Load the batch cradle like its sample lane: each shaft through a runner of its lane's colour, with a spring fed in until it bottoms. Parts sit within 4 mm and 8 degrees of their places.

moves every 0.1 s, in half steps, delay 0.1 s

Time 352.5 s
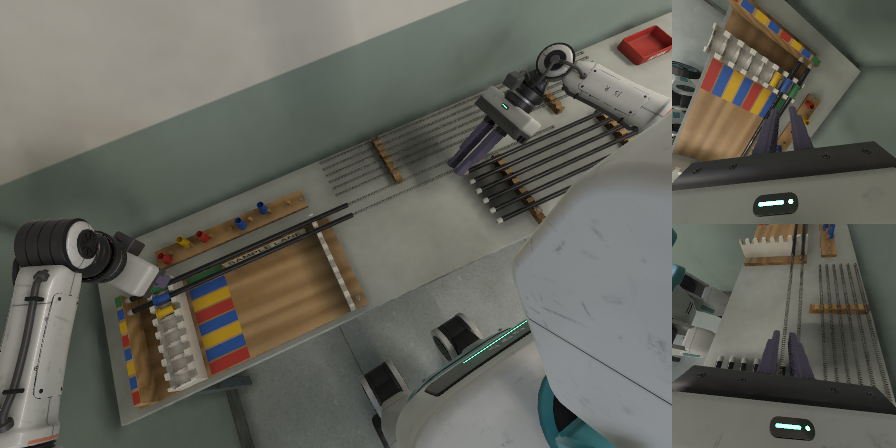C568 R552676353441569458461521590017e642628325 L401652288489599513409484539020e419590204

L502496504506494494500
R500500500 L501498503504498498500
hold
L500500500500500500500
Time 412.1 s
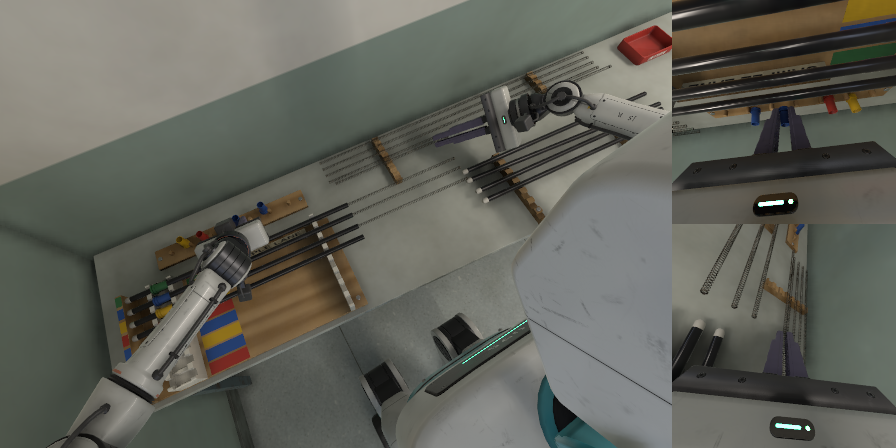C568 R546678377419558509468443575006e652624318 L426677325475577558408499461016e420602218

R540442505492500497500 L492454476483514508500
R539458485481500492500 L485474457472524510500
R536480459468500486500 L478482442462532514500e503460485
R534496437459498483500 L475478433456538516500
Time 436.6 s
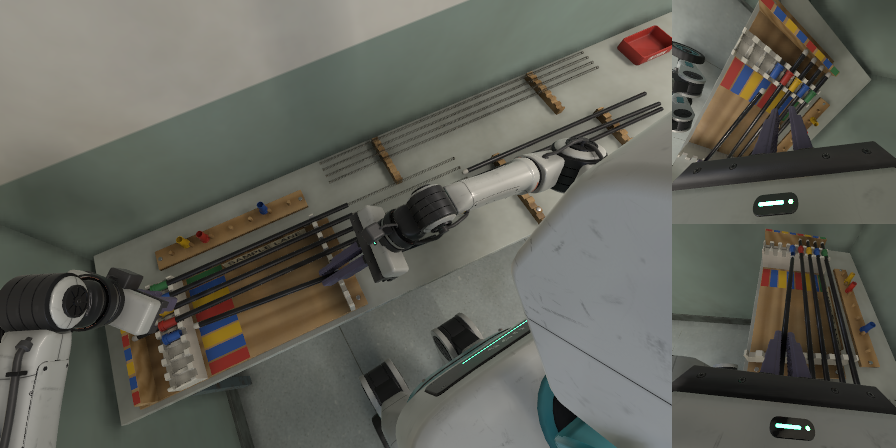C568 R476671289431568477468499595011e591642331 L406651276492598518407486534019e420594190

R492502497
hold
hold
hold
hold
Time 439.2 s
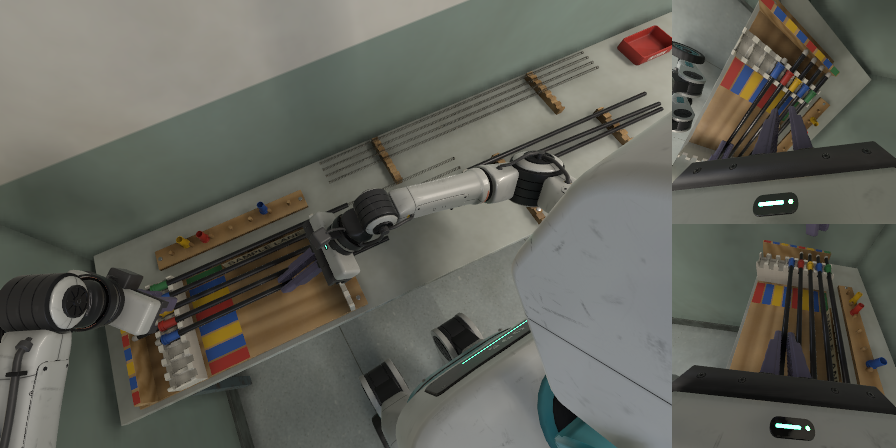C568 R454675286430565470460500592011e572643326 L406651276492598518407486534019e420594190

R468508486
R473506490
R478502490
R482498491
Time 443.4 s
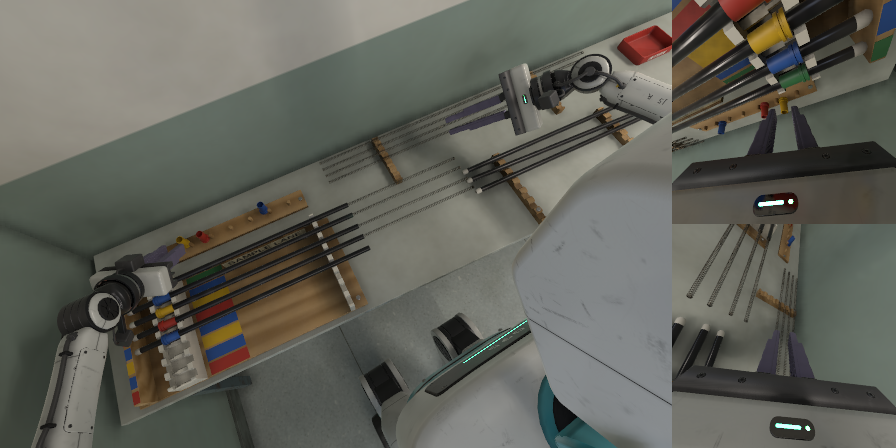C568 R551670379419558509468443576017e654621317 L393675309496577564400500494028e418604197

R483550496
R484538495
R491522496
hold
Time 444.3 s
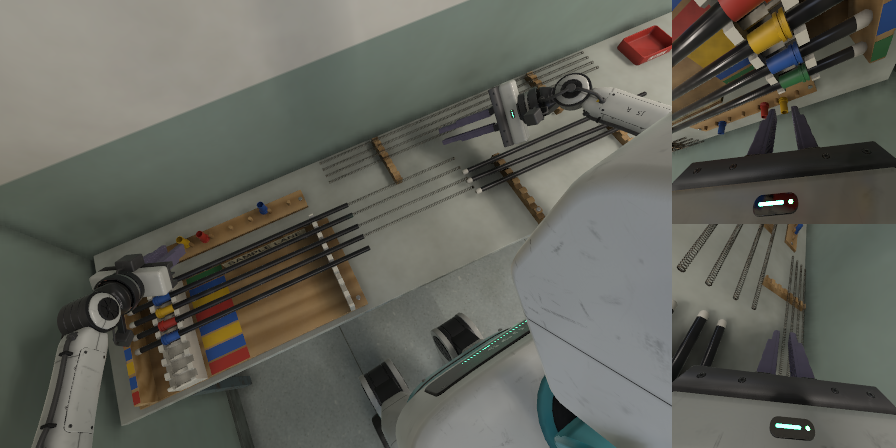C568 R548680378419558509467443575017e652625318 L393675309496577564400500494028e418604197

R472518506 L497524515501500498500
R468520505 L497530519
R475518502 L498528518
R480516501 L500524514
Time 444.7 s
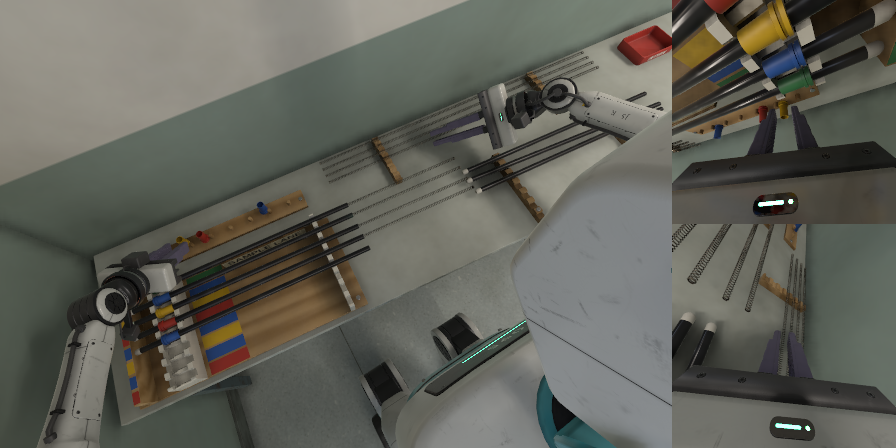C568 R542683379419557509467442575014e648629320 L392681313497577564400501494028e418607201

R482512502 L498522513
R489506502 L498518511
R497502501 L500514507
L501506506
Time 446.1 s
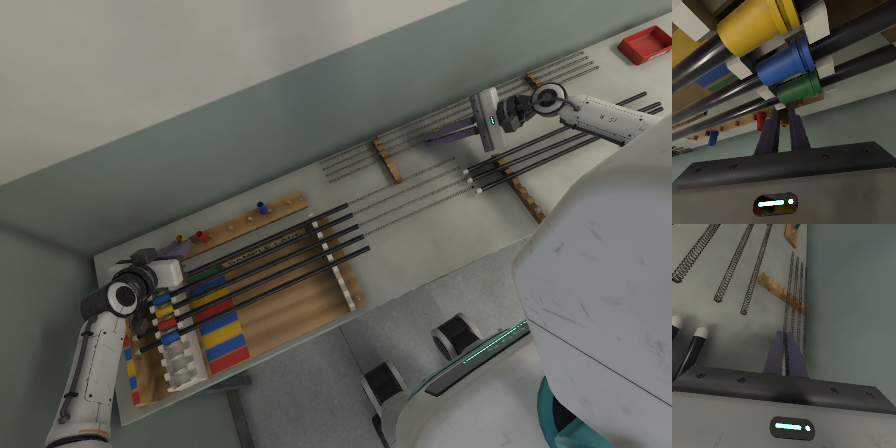C568 R539685379419557509468442575006e646630321 L392685315497577564400500494016e418609205

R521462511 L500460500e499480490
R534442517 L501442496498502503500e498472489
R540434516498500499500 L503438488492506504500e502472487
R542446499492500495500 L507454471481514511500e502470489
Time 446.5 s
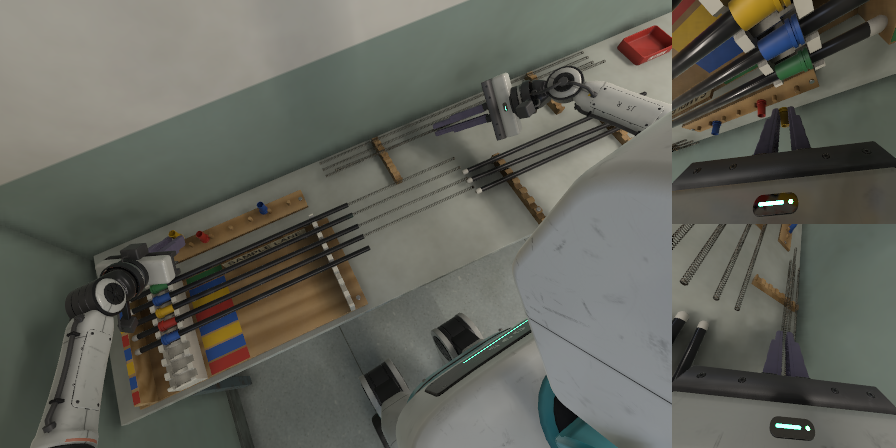C568 R546674383419558509468442575008e649624320 L392673314496578562400498496016e418603202

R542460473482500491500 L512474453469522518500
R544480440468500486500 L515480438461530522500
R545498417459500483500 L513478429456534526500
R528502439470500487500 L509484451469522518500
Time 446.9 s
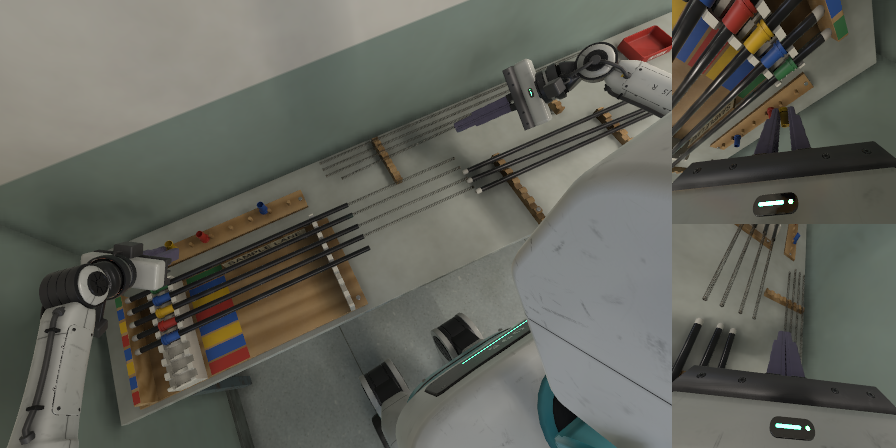C568 R556669371425566496463464586000e655617317 L395668301492591540403483520016e418597201

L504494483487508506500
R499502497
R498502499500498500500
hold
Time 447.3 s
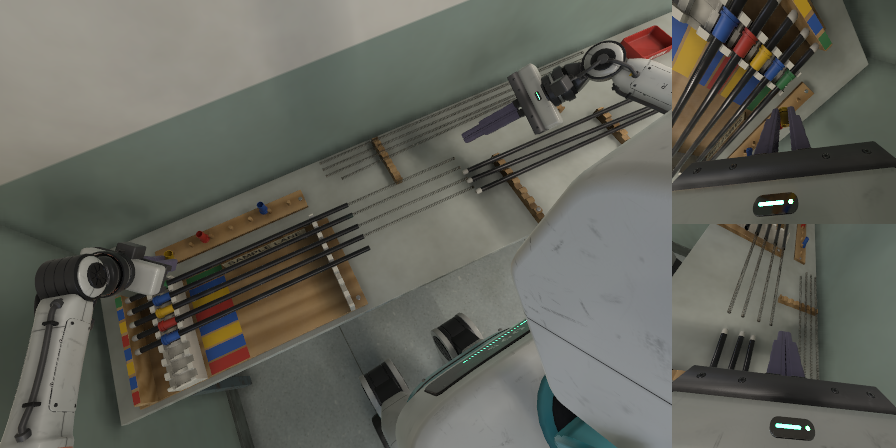C568 R557669368427567492462469587000e656617316 L395667299491593535405482524016e418596202

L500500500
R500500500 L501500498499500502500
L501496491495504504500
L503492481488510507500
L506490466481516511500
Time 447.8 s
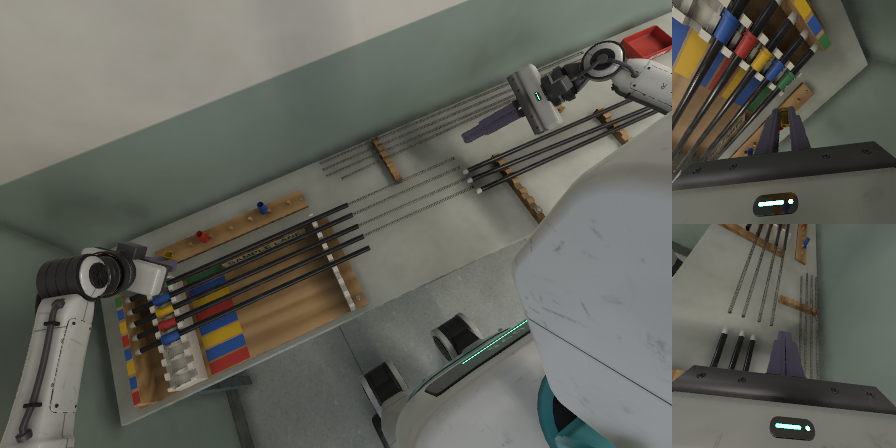C568 R557669368427567492462469587000e656617317 L396666297490594533406481527016e419596202

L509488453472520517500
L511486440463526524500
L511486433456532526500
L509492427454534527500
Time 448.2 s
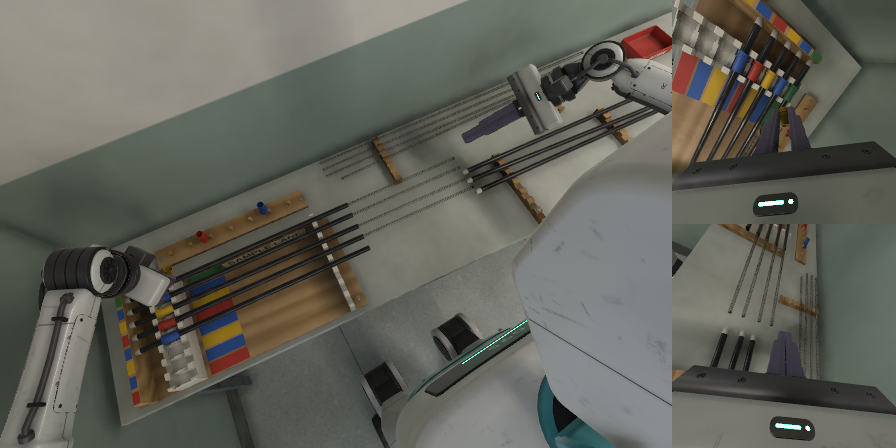C568 R557669368427567492462469587000e656617317 L398663286480597513416476548016e419592203

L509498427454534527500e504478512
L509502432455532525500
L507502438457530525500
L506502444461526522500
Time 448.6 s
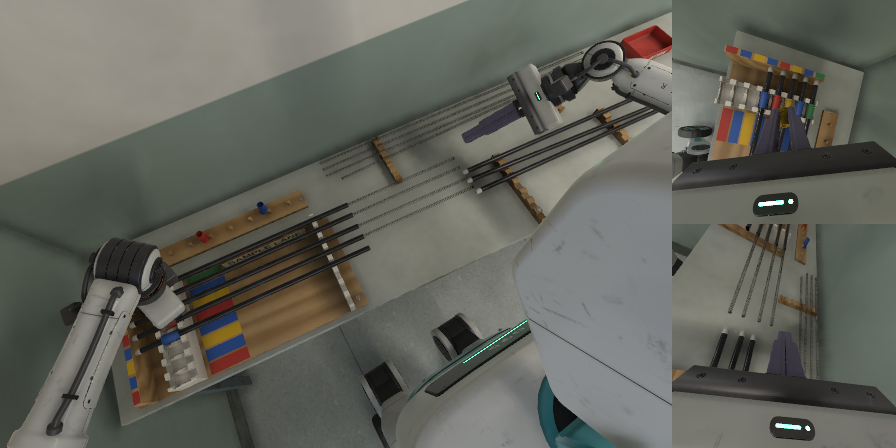C568 R557669368427567492462469587000e656617317 L400663270460591488436482575016e420589205

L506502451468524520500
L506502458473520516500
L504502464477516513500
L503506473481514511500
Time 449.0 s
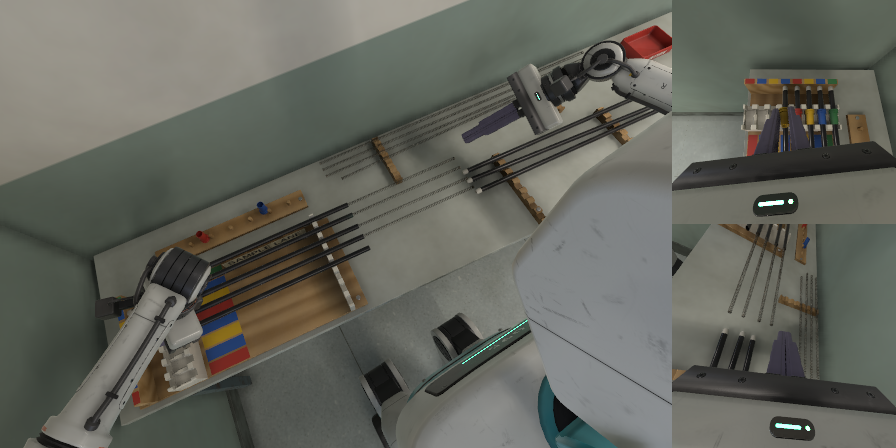C568 R557669368427567492462469587000e656617317 L401663260444580476453493588016e420589206

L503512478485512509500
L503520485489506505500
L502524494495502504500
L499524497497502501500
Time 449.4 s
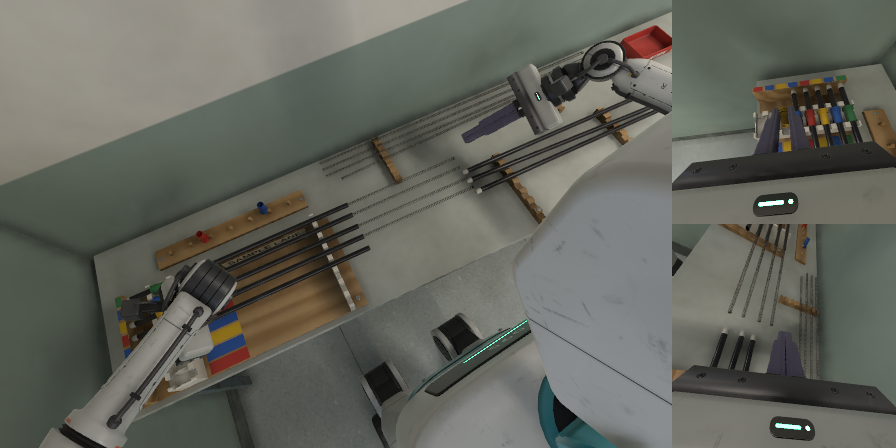C568 R557669368427567492462469587000e656617317 L401666256438573473459500591016e420590209

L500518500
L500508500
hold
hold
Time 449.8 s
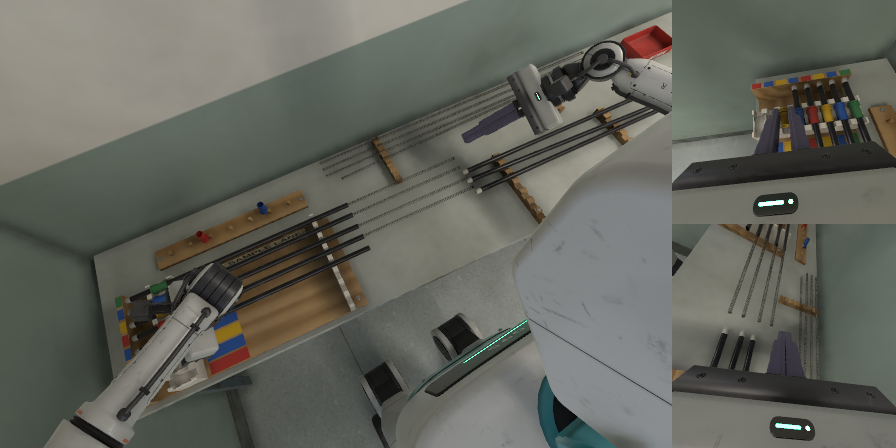C568 R557669368427567492462469587000e656617317 L401669256438573473460500592016e419591209

hold
hold
R500508512506500502514
R497516522513500506500
R496526538521498509500
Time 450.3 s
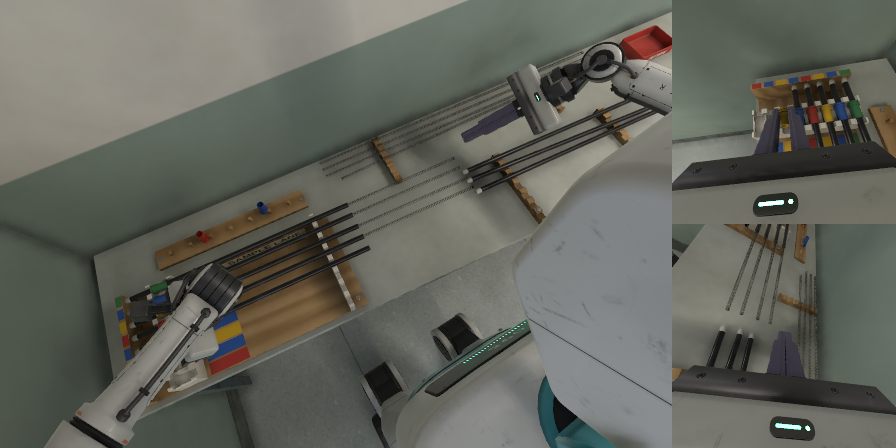C568 R557671370425566495463464585010e655618316 L401669256438573473460500592016e419591209

R495532552527498510500
R493532551527498510500
R491530542522498510500
R480530527514500507500
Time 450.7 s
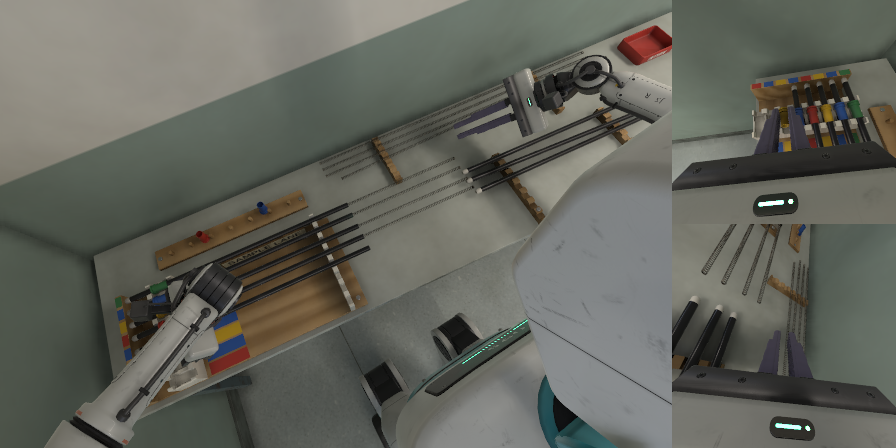C568 R555677381420560506464446576014e653623318 L401669256438573473460500592016e419591209

R468530515508500503500
R468524508
R473518504
R480516501
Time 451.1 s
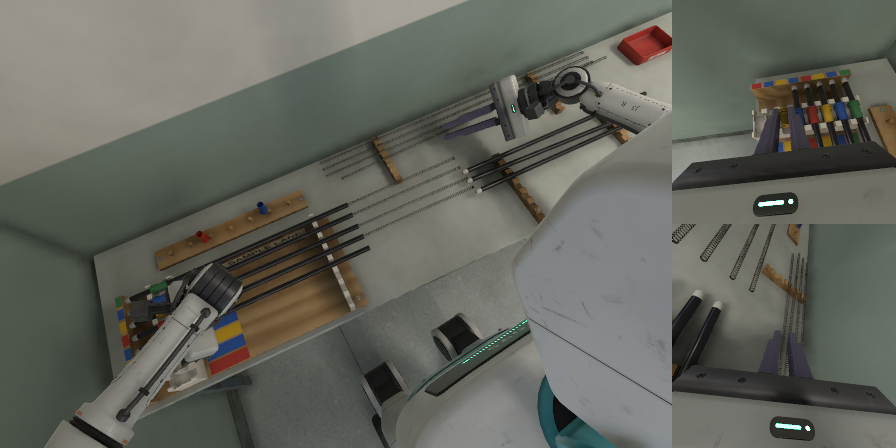C568 R549683383419559507465443574014e648628320 L401669256438573473460500592016e419591209

R483512501
R490506501
hold
hold
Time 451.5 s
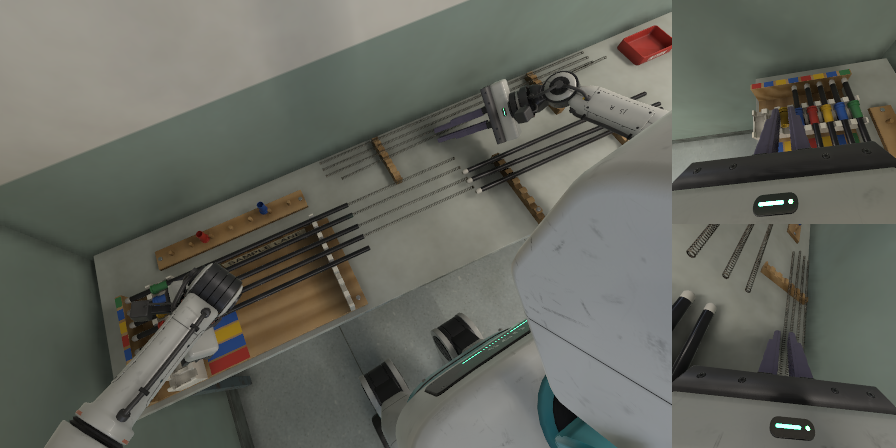C568 R546685383419559508465443574014e647629321 L401669256438573473460500592016e419591209

hold
hold
R500500500500500500486
hold
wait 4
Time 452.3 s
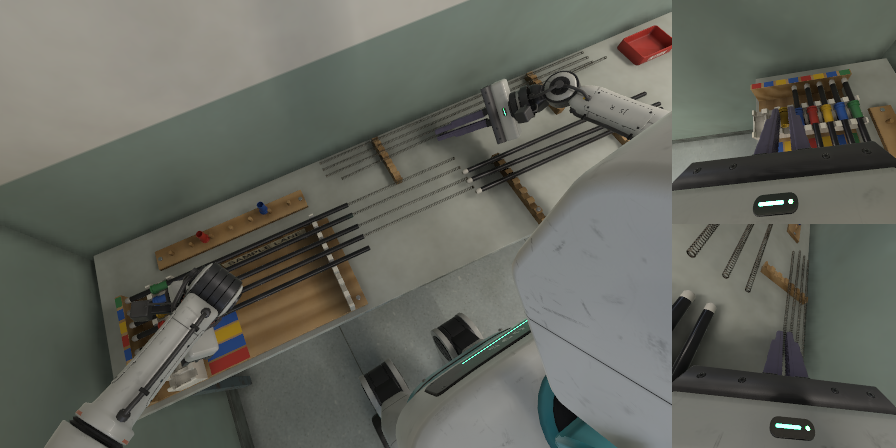C568 R546685383419559508465443574006e647629321 L401669256438573473460500592016e419591209

R502490501
R505470503
R508446505
R510428507
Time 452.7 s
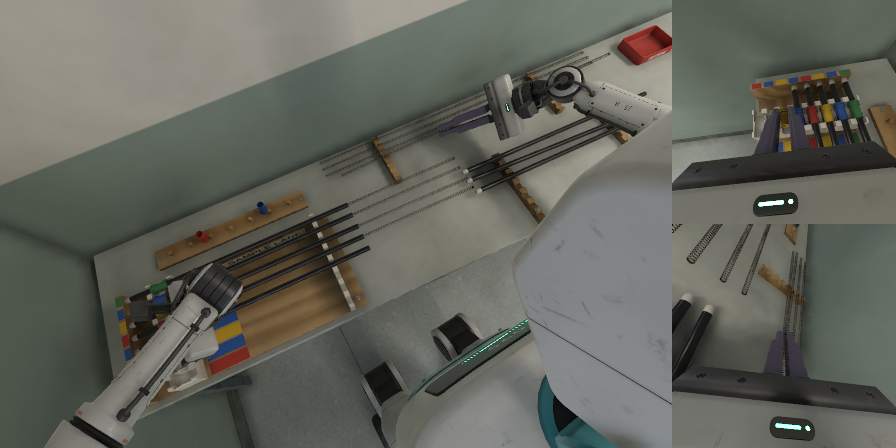C568 R547678384419559508465443574006e648627321 L401669256438573473460500592016e419591209

R517434492492500497500
R526458464481500492500
R533482438470500487500
R540496416460500484500
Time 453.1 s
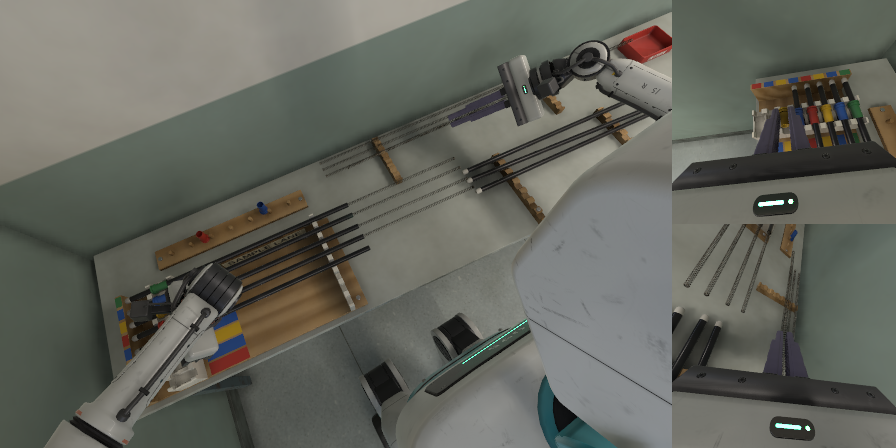C568 R553668377423564500463455581006e652620319 L401669256438573473460500592016e419591209

R544502404455502480500
R546504401454502479500
R545504403454500479500
R543504409457498481500
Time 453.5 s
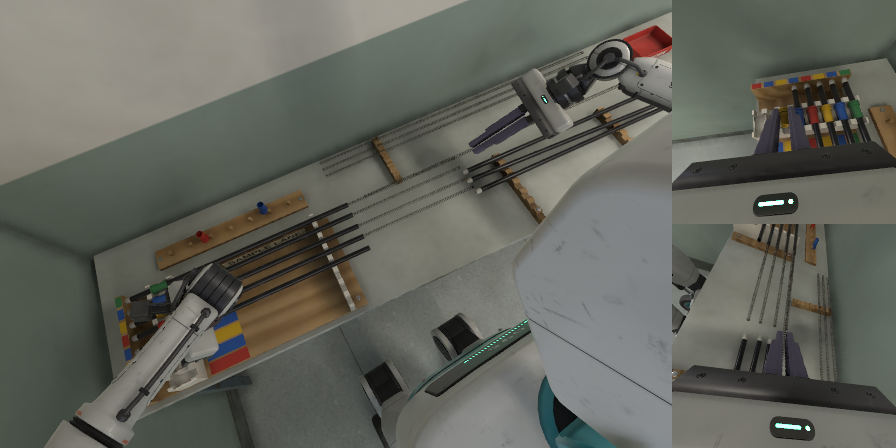C568 R563669356433571478460491591006e658614314 L401669256438573473460500592016e419591209

R538502420462498485500
R531500432468500486500
R518508447476500489500
R504522462484500495500
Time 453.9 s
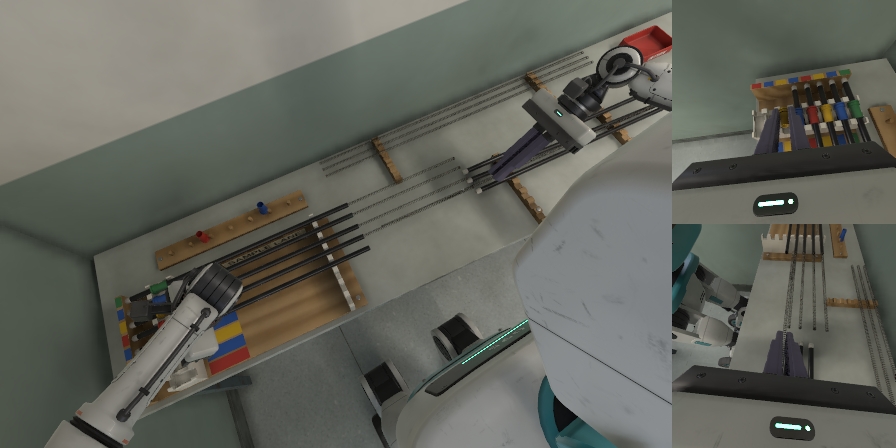C568 R570669340440571461461517591006e660612312 L401669256438573473460500592016e419591209

R490528472491500496500
R482528481
R481520490
R483510493
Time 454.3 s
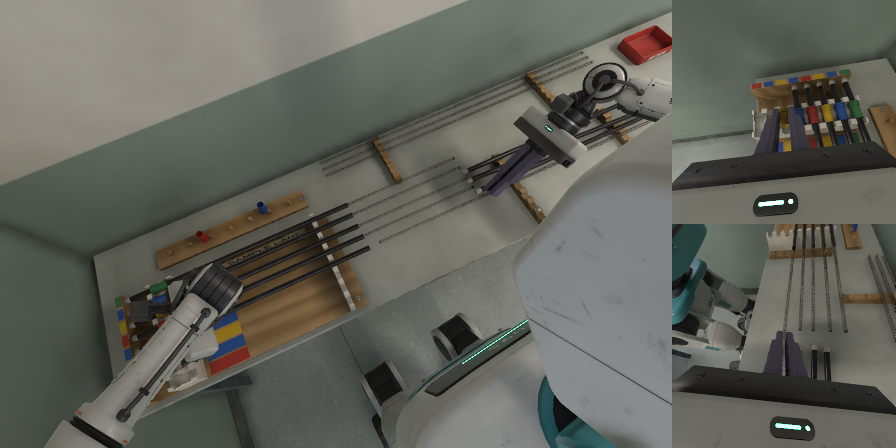C568 R566675336442570458461521590006e659614313 L401669256438573473460500592016e419591209

R487502494
hold
hold
hold
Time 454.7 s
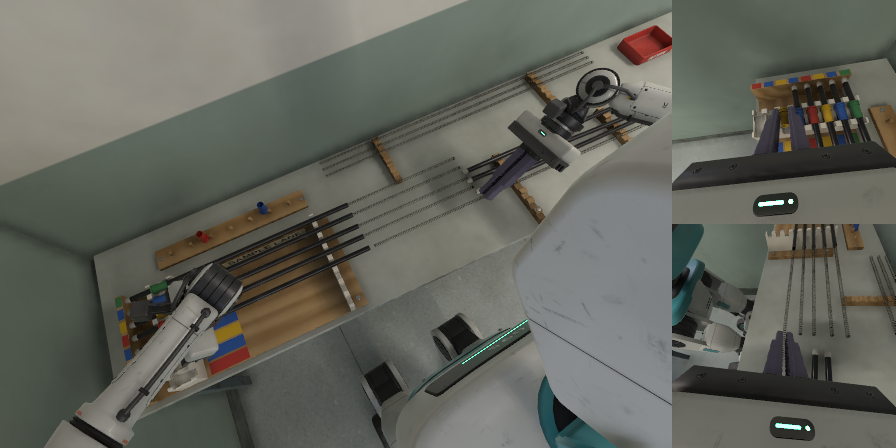C568 R565675335442570459461521590006e659615313 L401669256438573473460500592016e419591209

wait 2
R496498499
R494496498
R492498497
R491500496
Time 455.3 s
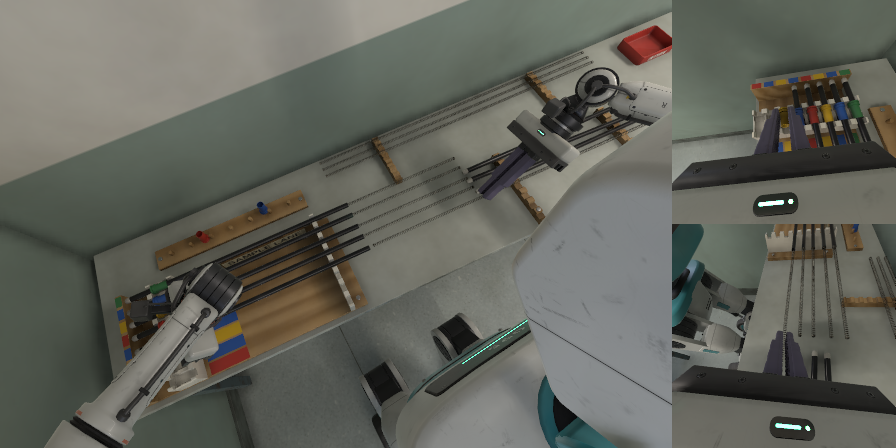C568 R564675335442570459461521590006e659615314 L401669256438573473460500592016e419591209

R491500496
R492500497
R491500496
R491500496
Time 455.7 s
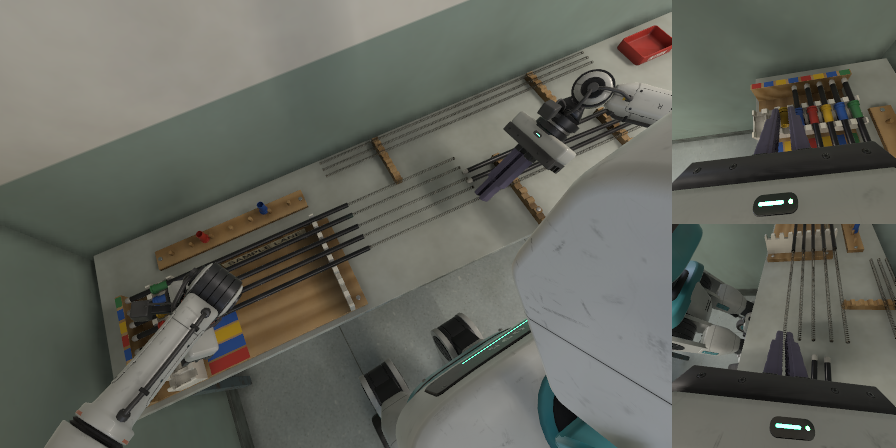C568 R562675334442570459461521590006e658616314 L401669256438573473460500592016e419591209

R492498497
R495498497
R498500499
hold
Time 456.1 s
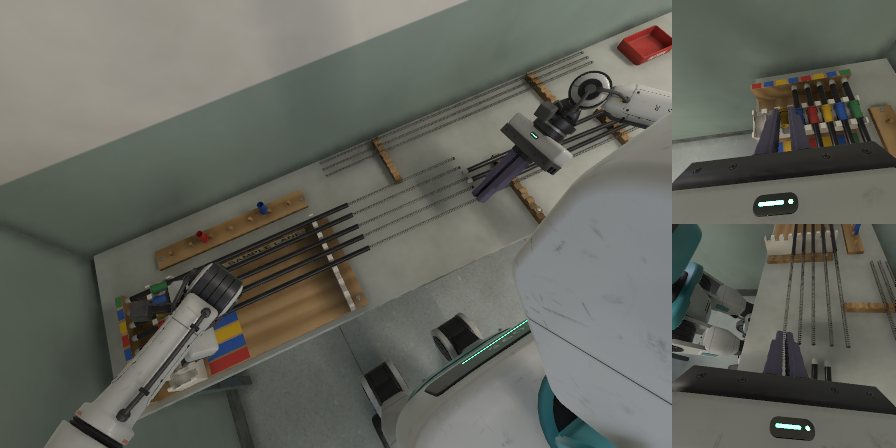C568 R560675333442570459461521590006e658616315 L401669256438573473460500592016e419591209

hold
hold
R479500491 L498504499
R459500483e486508515 L497506501e501496506
R442500476 L497508501501500503500
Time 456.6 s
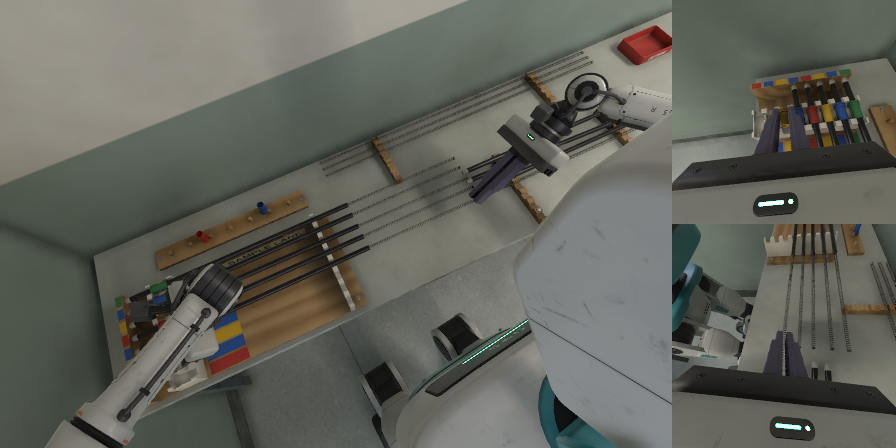C568 R556675331442570458461521590006e656617316 L401670256438573473460500592016e420591209

R427500469 L498510499
R413500462 L499510497497500505500
R405500459 L500506500495500511500
R403500458 L499504502494500513500
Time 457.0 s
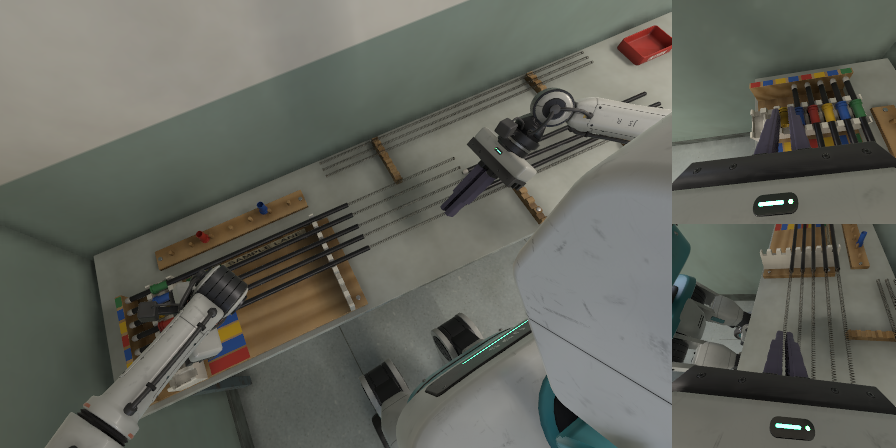C568 R537675323442570458461521590006e646624323 L401672256434569471460500592016e420591213

R401500457 L500504500494500513500
R401500457e426526535 L500506500
R405500459 L500508500498498503500
R414498463 L498508499
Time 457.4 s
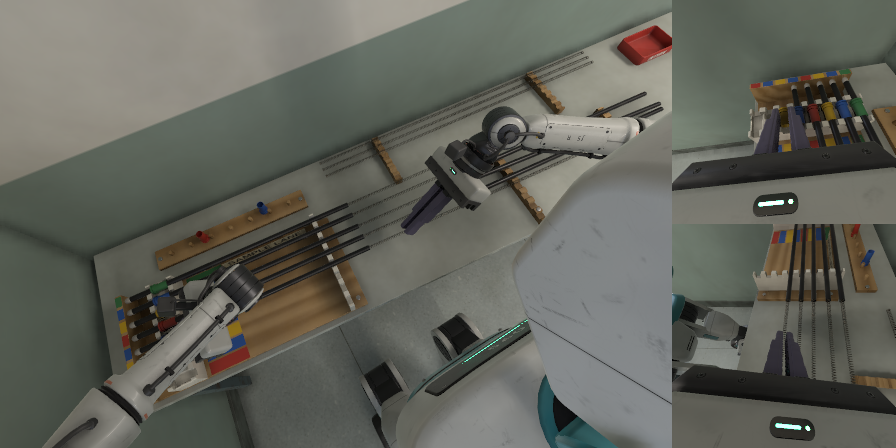C568 R516675314442570458461521590006e629631331 L401673256430564469460500592016e420593218

R427498469 L498510499500500500500
R450500477
R470500487 L498508499
R486500496
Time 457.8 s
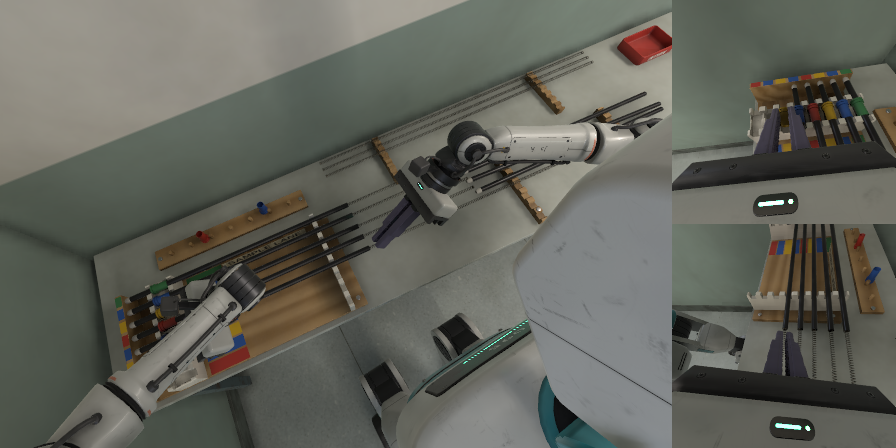C568 R504675308442570459461521590006e618633334 L401673256429563469460500592016e420593218

hold
hold
R500500500500500500511 L498506499501500498510
L498506499501500498504
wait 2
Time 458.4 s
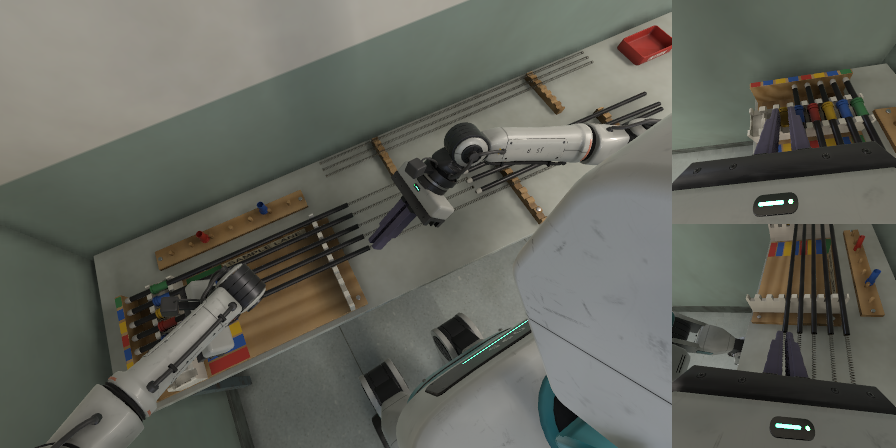C568 R503675308442570459461521590006e618634334 L401673256429563469460500591016e420593218

L498506499
hold
R503500502 L499498502
R521500509 L500478500
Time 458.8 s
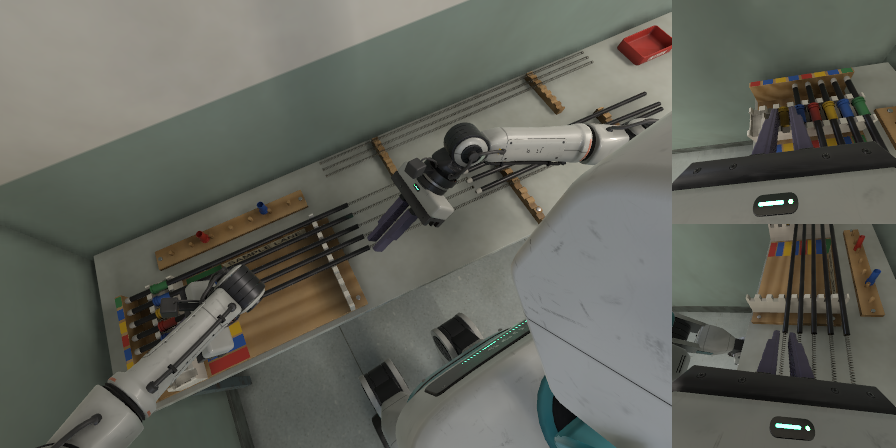C568 R503675308442570459461521590017e618634334 L401674256430564469460500591020e420593218

R541500517 L502456501501500498500
R567500529 L504450505510494492500e502474475
R586502537 L506454509519484486500
R595502541 L512464515531474478500
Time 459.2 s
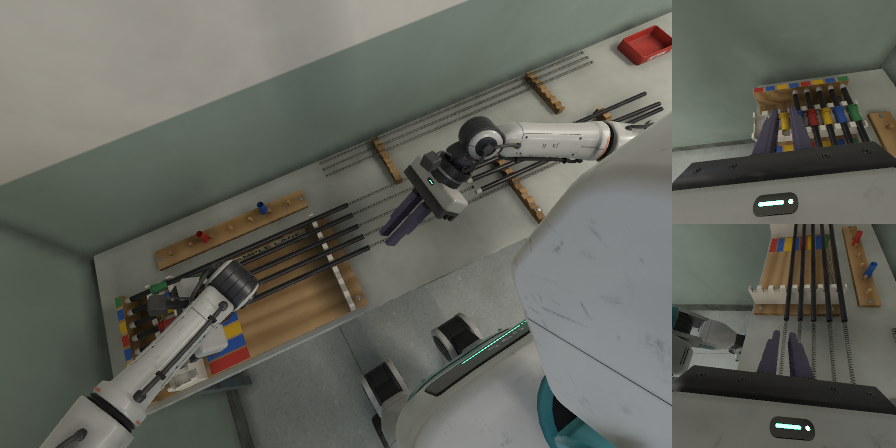C568 R515675313441570459462521590017e631631330 L401665257433568470456497590020e420588212

R597502542 L516476520541468470500
R595500541 L515480524546464466500
R595500541500498500500 L517478525547462464500
R597502542 L517476528546464466500
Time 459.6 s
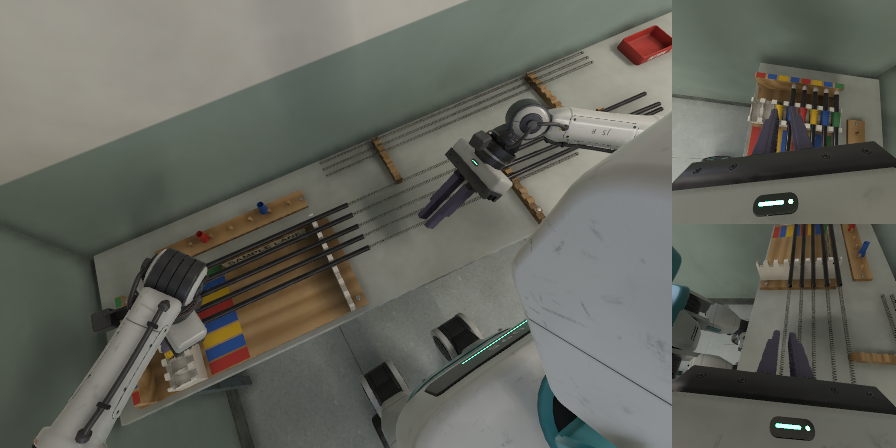C568 R536675323441570459461520590017e648624322 L405659261459589482433484572020e420590198

R595502541 L516476527544466469500
R583502538 L512478525539470473500
R568502531 L510482521533474476500
R548500522 L508484517525480480500
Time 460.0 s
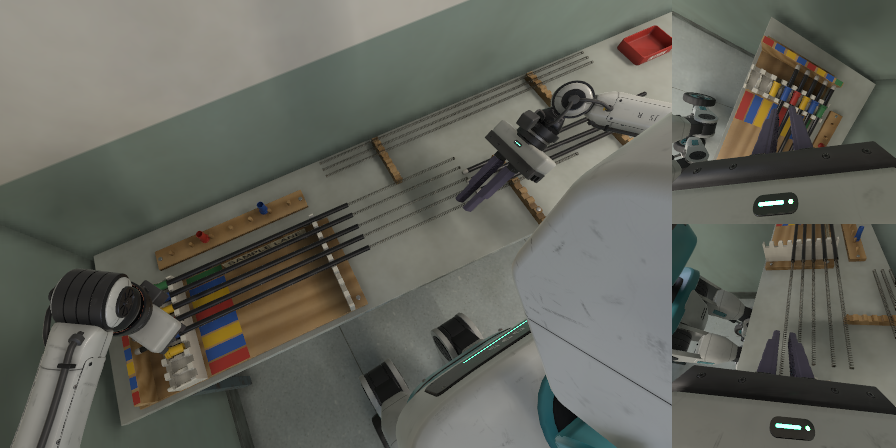C568 R556675331441569459461520590017e657617315 L408654267483598505414482547020e420594187

R528500511 L507488512520484484500
R513502506 L504492508514490490500
L503496507508494496500
L502498504504498498500
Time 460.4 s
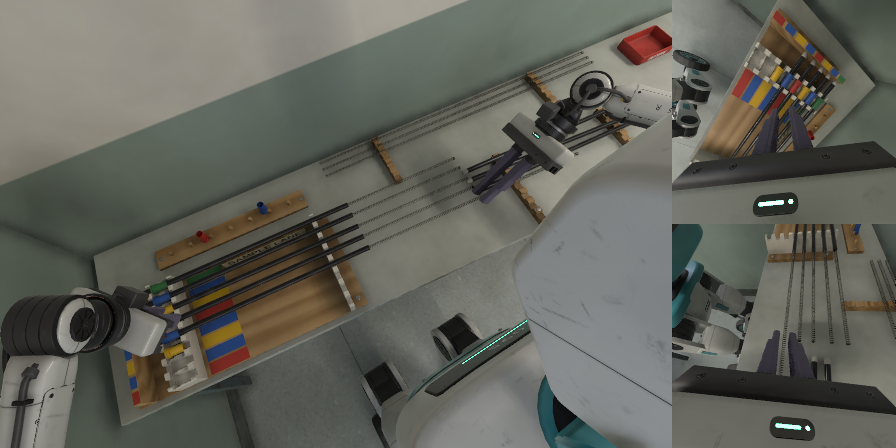C568 R562675334441570458461521590017e658616314 L409652269492598517407486535020e421596183

R498500499
hold
hold
R500500500500500500483
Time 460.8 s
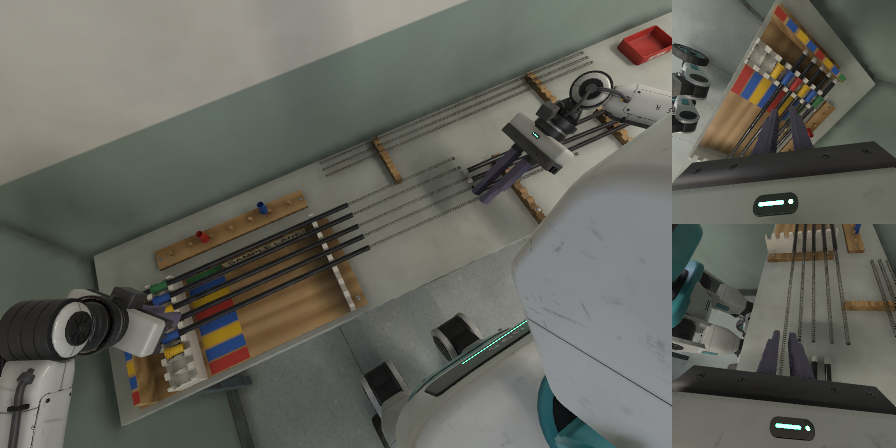C568 R562675334442570458461521590017e658616314 L410651270492598518407486535020e421596183

hold
hold
hold
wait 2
R497500498
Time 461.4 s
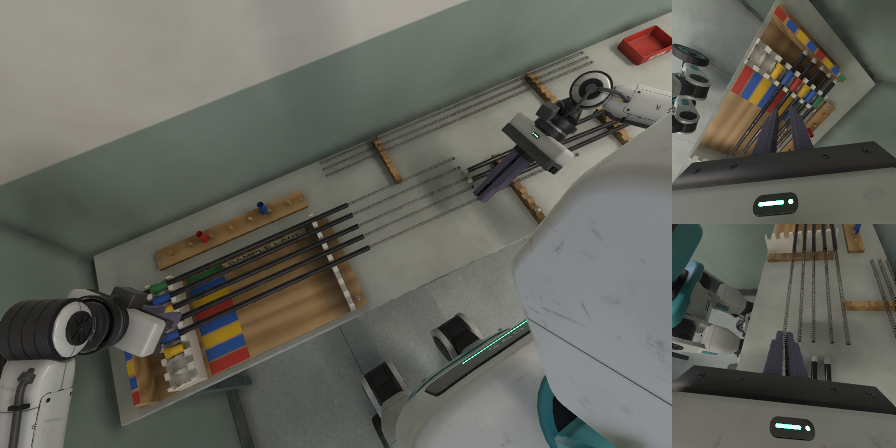C568 R562675334442570458461521590006e658616314 L410651270492598518407486535020e421596183

R481500492
R460500484
R435500472
R415500461e464524529
